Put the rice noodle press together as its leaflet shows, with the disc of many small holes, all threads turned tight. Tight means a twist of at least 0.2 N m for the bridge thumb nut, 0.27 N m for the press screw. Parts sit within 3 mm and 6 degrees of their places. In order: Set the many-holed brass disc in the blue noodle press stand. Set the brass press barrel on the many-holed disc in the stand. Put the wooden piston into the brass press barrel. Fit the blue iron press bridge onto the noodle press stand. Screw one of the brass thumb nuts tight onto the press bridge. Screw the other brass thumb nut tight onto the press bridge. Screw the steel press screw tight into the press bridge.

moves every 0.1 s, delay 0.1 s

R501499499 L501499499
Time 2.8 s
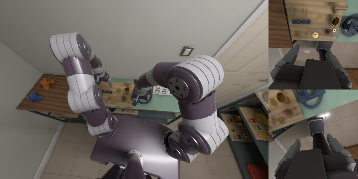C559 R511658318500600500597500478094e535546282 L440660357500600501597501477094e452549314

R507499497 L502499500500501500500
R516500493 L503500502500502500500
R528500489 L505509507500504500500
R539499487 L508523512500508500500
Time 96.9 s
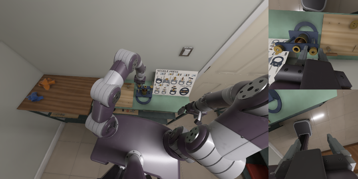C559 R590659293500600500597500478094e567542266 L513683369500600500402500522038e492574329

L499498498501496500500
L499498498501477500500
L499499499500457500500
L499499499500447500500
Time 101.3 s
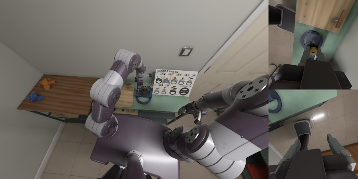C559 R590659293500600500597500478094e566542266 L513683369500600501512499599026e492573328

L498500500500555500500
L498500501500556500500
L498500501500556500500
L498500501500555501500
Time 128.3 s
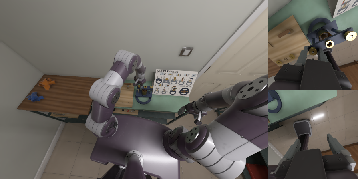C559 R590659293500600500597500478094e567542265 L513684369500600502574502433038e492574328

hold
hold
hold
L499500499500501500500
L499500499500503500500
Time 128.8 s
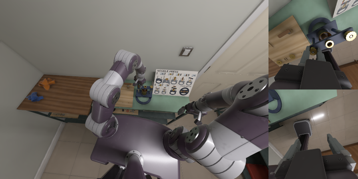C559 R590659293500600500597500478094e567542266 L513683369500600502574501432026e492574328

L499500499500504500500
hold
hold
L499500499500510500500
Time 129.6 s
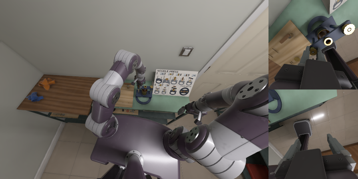C559 R590659293500600500597500478094e567542266 L513684369500600502560501420026e492574328

L499499499500515500500
L499499499500527500500
L499499500500520500500
hold
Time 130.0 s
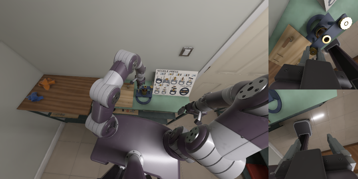C559 R590659293500600500597500478094e567542265 L513684369500600501542501409026e492574328

hold
hold
L500499499500518500500
L500499499500532500500
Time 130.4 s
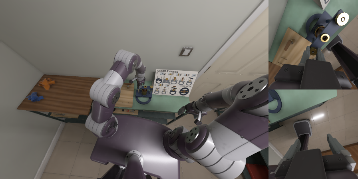C559 R590659293500600500597500478094e567542266 L513684369500600501536501407025e491574328

L499499499500524500500
hold
L499499499501503500500
hold
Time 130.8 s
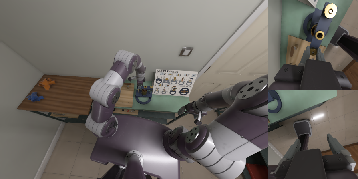C559 R590659293500600500597500478094e567542265 L513684369500600501507501400024e492574328

hold
L499499499500501500514
hold
hold
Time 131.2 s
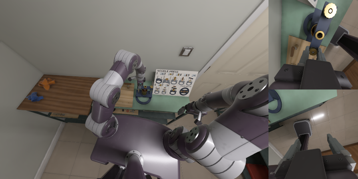C559 R590659293500600500597500478094e567542265 L513684369500600501506501400039e492574328

hold
L499498500
L499490500
L498482500
L494481503500495500500
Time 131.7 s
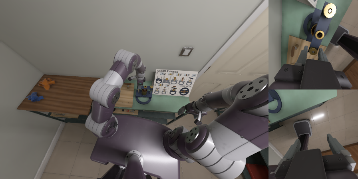C559 R590659293500600500597500478094e567542265 L513682369500600501506501400038e491573327

L490485509500488500500
L485490514500484500500
L481494517500483500500
L479496518500482500500
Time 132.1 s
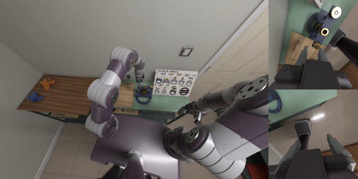C559 R590659293500600500597500478094e567542266 L509675373500600501520501402038e488570328

L479496519500482500500
L479497518500482500500
L480498518500482500500
L480500518500482500500
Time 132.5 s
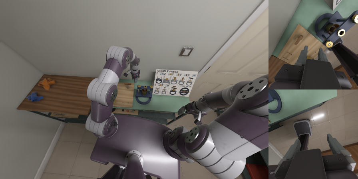C559 R590659293500600500597500478094e567542265 L500674381500600501546501411038e483571331

L480502519500482500540
L480506518500482500540
L481510517501482500538
L484514515501482500500
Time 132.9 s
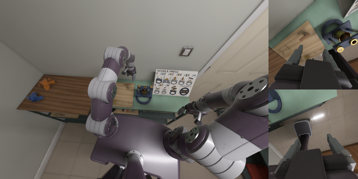C559 R590659293500600500597500478094e567542265 L492676389500600500568500427079e478576336

L486518512500482501500
L489522509500482501500
L491524508501482500500
L493525505501482500500
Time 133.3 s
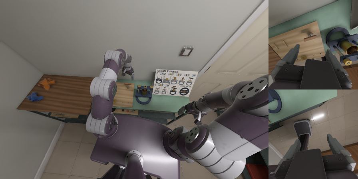C559 R590659293500600500597500478094e567542265 L485683395500600500586500448093e475584341

L494526503501482500500
L496527502501482500500
L498526501500482500500
L499523500500484500500
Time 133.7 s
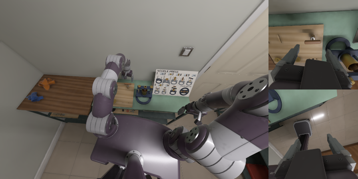C559 R590659293500600500597500478094e567542265 L483695397500600500596500474093e474593345

L499519500501487500500
L499512499501493500500
hold
L500499499500500500500
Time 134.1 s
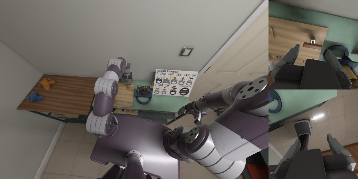C559 R590659293500600500597500478094e567542265 L483704397500600500600500492093e474600346

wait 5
L500499499
hold
hold
L499507498
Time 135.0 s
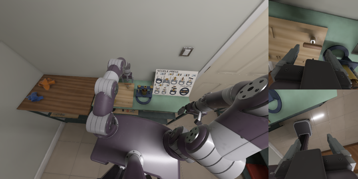C559 R590659293500600500597500478094e567542265 L483704398500600500600500492093e475600347

L498515498
L498520498
L499520499
L499517499
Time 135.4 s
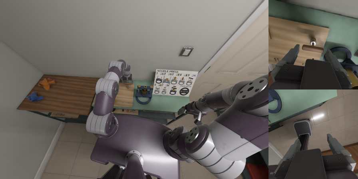C559 R590659293500600500597500478094e567542265 L482710397500600500600500492093e474605347

L499511499
L500505498
hold
hold
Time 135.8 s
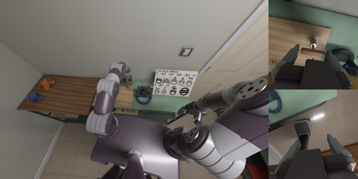C559 R590659293500600500597500478094e567542265 L482715397500600500600500492093e474610348

L499499499500500500477
hold
hold
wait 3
L500488500
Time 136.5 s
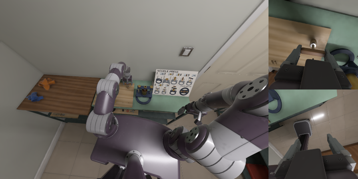C559 R590659293500600500597500478094e567542265 L482715397500600500600500492079e474610348

L500475500
L502461498
L504451496500501500500
L510447493
